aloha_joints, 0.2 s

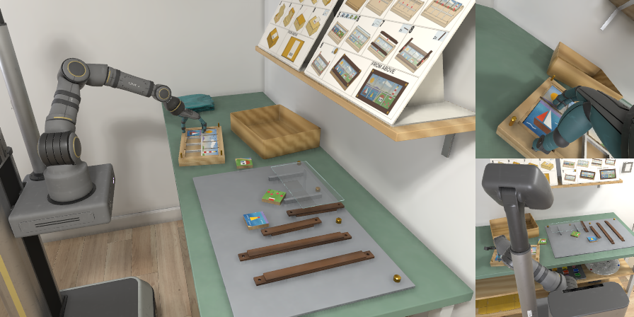R joints -83 43 -58 97 31 25 32, 503 305 42, 3 20 -98, 99 -15 0, 67, tips 13 -1 104, 18 79 105, 3 78 105. Torso joints 438. Base. Camera 363 -1131 631, 20 87 -45, 97 -24 -3
[-1.441, 0.745, -1.010, 1.692, 0.549, 0.442, 0.551, 0.83, 0.013, -0.001, 0.104, 0.018, 0.079, 0.105, 0.003, 0.078, 0.105, 0.438, 0.000, 0.000, 0.000]

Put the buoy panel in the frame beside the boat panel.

[-1.444, 0.739, -1.016, 1.692, 0.545, 0.447, 0.551, 0.83, 0.013, -0.002, 0.104, 0.018, 0.079, 0.105, 0.003, 0.079, 0.105, 0.438, 0.000, 0.000, 0.000]
